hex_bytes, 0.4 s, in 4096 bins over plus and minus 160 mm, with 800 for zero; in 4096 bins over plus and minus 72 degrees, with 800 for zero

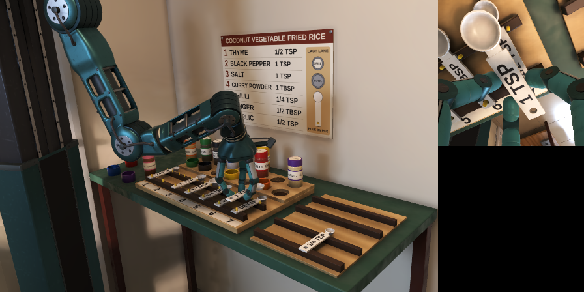R 23 401 937, 0 100 -1, -30 -1 -95, 26, tips 0 -20 152, 22 13 153, -17 10 152. Base. Camera 479, -2 28 96, 100 7 0

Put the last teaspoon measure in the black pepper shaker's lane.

3665057D38067FD800D92800800800800800800800800800800800800
